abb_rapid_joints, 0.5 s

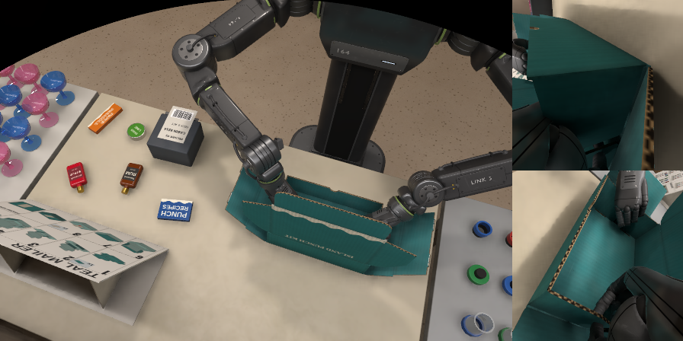R joints 76 41 -89 98 83 -58 -18, 507 -100 36, -1 -21 -98, 28 94 -21, 0, tips 11 28 90, 17 41 90, 5 38 53, -9 36 47, -18 35 43. L joints 76 53 -105 112 26 -29 -6, 540 137 20, 70 15 -70, -10 99 10, 0, tips 12 -27 91, 17 -39 90, 5 -38 53, -9 -37 48, -18 -35 42. Torso joints 691. Base. Camera 903 -6 942, -45 -18 -87, -34 94 -2
T_ROB_R: MoveAbsJ [75.9,40.5,-89.0,98.0,83.0,-58.5,-18.0], vmax, fine, tool0;
T_ROB_R: g_MoveTo 0.0;
T_ROB_R: Set_thumb [10.9,28.1,90.2];
T_ROB_R: Set_index [16.5,40.6,89.9];
T_ROB_R: Set_middle [5.0,38.0,52.7];
T_ROB_R: Set_ring [-8.7,35.7,47.1];
T_ROB_R: Set_little [-18.4,34.8,42.7];
T_ROB_L: MoveAbsJ [75.9,52.8,-104.5,112.0,26.3,-28.9,-5.9], vmax, fine, tool0;
T_ROB_L: g_MoveTo 0.0;
T_ROB_L: Set_thumb [11.6,-27.0,90.6];
T_ROB_L: Set_index [16.9,-38.5,89.5];
T_ROB_L: Set_middle [5.2,-37.8,53.0];
T_ROB_L: Set_ring [-9.0,-37.4,47.6];
T_ROB_L: Set_little [-18.5,-35.5,42.2];
Set_torso [690.7];
Set_base [0.0,0.0,0.0];

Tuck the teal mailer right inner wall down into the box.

T_ROB_R: MoveAbsJ [77.4,40.9,-88.2,99.1,83.9,-60.4,-17.3], vmax, fine, tool0;
T_ROB_R: g_MoveTo 9.7;
T_ROB_R: Set_thumb [11.8,19.0,90.2];
T_ROB_R: Set_index [15.6,54.4,91.7];
T_ROB_R: Set_middle [5.0,37.0,56.7];
T_ROB_R: Set_ring [-7.8,34.9,50.1];
T_ROB_R: Set_little [-18.4,33.8,45.7];
T_ROB_L: MoveAbsJ [67.9,54.8,-98.6,113.0,12.0,-28.2,-1.3], vmax, fine, tool0;
T_ROB_L: Set_thumb [16.6,-47.0,79.6];
T_ROB_L: Set_index [18.9,-27.5,80.5];
T_ROB_L: Set_middle [5.5,-36.9,53.2];
T_ROB_L: Set_ring [-9.0,-36.0,46.5];
T_ROB_L: Set_little [-18.1,-35.5,42.2];
Set_base [-0.2,0.0,0.0];
